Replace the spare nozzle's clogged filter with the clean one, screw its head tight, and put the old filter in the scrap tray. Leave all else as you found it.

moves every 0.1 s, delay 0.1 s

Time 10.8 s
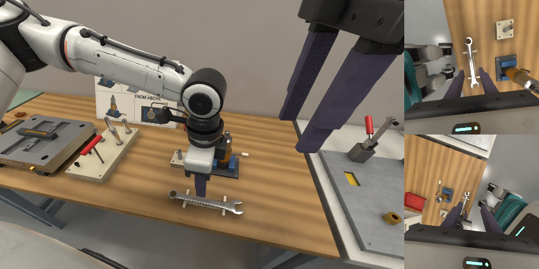C543 R539541291500600500489499401057e595485243 L505602304499600499521501598045e433514316

R516515509501541500500e503497493 L502541500
R515515510501541500500e505500496 L500533500
R515515510500540500500 L500524500
R516515510500540500500 L500513500
R516515510500541499500 L500505500
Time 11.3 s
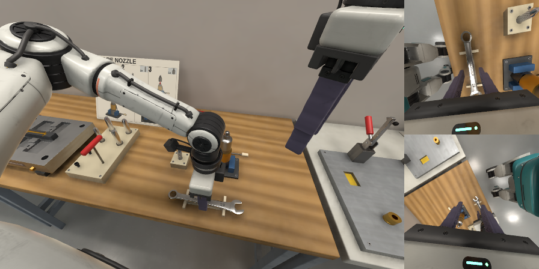C543 R548551297500600500417499444057e598485240 L506620303500600499521501598045e439524319

R516515509500541500500
R515515510501541500500e497495495
R516515510501541500500
R516514510500540499500
R516515510500540500500
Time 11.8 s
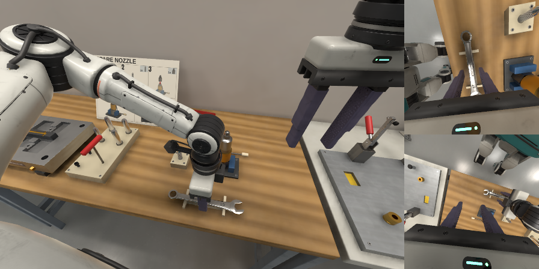C543 R557559303500600500402500520057e596483239 L506620304500600500520500598045e439524319

R515515510500541500500e502503503
R515515509500541500500e505507505
R516515510500541499500e508511506
R516515510500541499500e510513507
R516515510500541500500e510512506
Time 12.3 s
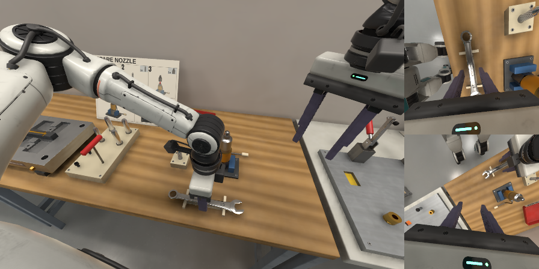C543 R566568308500600499445501583057e600488242 L506620303500600500520500598045e439524319

R516515510501541500500e510513506
R515515510501540500500e511516507
R515515510500540500500e508514506
R516515509500540500500e506511506
R513513508500535499500e505511505
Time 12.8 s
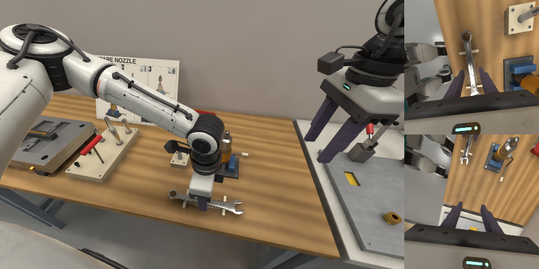C543 R574575313499600500512500599057e604494245 L506620303500600500520500598045e439524319

R510510506500527499500
R506506503500515500500
hold
hold
hold
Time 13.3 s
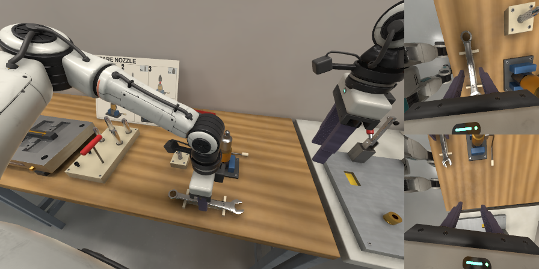C543 R577579315500600500544500590057e605497247 L506620304500600500521500598045e439524319

L500504500
L500508500
L500510500
L500509500
L500505500
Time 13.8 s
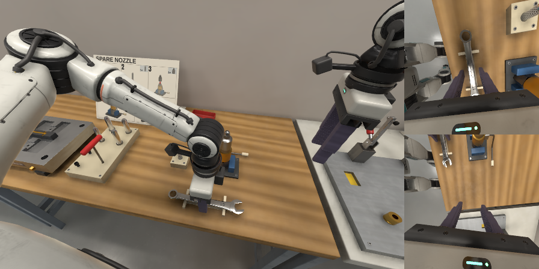C543 R577579315500600500543500590057e605497247 L506624304500600500520500598045e439526320

L500502500
hold
L500500500500500500460
L500500500500500500460
L500500500500500500460
L500500500500500500469
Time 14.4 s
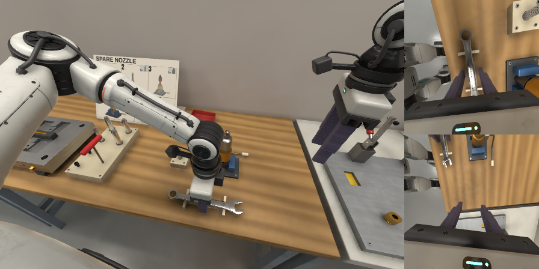C543 R577579315500600500543500590057e605497247 L506624304500600500520500598031e440526320

hold
hold
L500495500
L500485500
L500473501
L499461502e492478494
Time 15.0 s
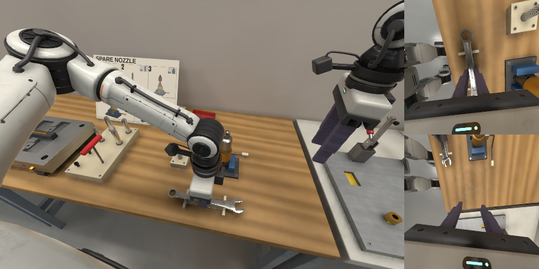C543 R577579315500600500543500590057e605497246 L506620304500600500520500598020e438523319

L495455506500498500500
L490455514500496500500
L483461523500494500500
L477469531500492501500
L473475536500491501500e473495490
